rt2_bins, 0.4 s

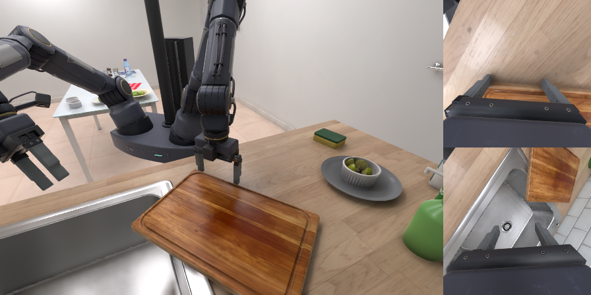R 574 130 1055, 0 53 -85, 0 85 53, 77. L 311 378 930, 0 1 -100, 17 99 1, 110. Camera 761 567 1318, -80 -31 -52, -35 94 -2

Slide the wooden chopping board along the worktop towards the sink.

0 135 150 113 153 123 131 77 175 106 128 127 127 170 0
